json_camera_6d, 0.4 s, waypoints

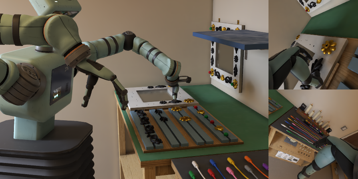R -72 35 820, 3 97 25, 98 2 -21, 81, tips 13 -10 103, 18 89 104, 3 90 105. L 198 54 1639, 3 97 24, -16 24 -96, 24, tips 13 -14 91, 13 -65 91, 5 -36 57. Base. Camera 495, -3 -97 -24
{"right": {"position": [-0.072, 0.035, 0.820], "rotation": [0.207, -0.246, 0.947, 0.978, 0.021, -0.208], "gripper": 0.081, "thumb": [0.013, -0.010, 0.103], "index": [0.018, 0.089, 0.104], "middle": [0.003, 0.090, 0.105]}, "left": {"position": [0.198, 0.054, 1.639], "rotation": [0.986, 0.013, -0.167, -0.165, 0.243, -0.956], "gripper": 0.024, "thumb": [0.013, -0.014, 0.091], "index": [0.013, -0.065, 0.091], "middle": [0.005, -0.036, 0.057]}, "base": [0.000, 0.000, 0.000]}

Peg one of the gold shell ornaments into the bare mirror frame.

{"right": {"position": [-0.072, 0.035, 0.820], "rotation": [0.207, -0.248, 0.946, 0.978, 0.021, -0.209], "gripper": 0.081, "thumb": [0.013, -0.010, 0.103], "index": [0.018, 0.089, 0.104], "middle": [0.003, 0.090, 0.105]}, "left": {"position": [0.221, 0.042, 1.568], "rotation": [0.921, 0.070, -0.383, -0.389, 0.234, -0.891], "gripper": 0.021, "thumb": [0.013, -0.016, 0.090], "index": [0.013, -0.064, 0.091], "middle": [0.005, -0.037, 0.062]}, "base": [0.000, 0.000, 0.000]}
